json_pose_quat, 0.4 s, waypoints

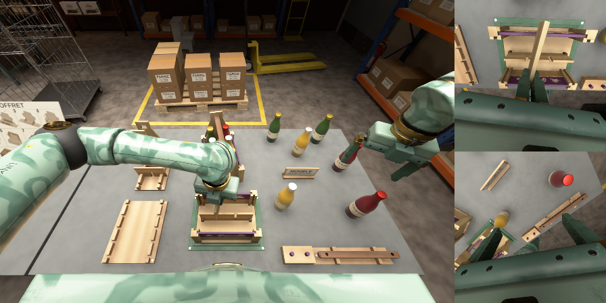R 360 -377 309, -1 0 -100, -48 -88 0, 110. L 319 27 184, -1 0 -100, -20 -98 0, 5. Base. Head 0 52. Camera 107 0 692, 62 0 -78, 0 -100 0
{"right": {"position": [0.360, -0.377, 0.309], "rotation": [0.001, -0.969, 0.246, 0.003], "gripper": 0.110}, "left": {"position": [0.319, 0.027, 0.184], "rotation": [0.000, -0.995, 0.100, 0.003], "gripper": 0.005}, "base": [0.000, 0.000, 0.000], "head": [0.000, 0.900]}

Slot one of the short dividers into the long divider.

{"left": {"position": [0.295, -0.027, 0.170], "rotation": [-0.001, -1.000, 0.006, 0.003], "gripper": 0.000}}
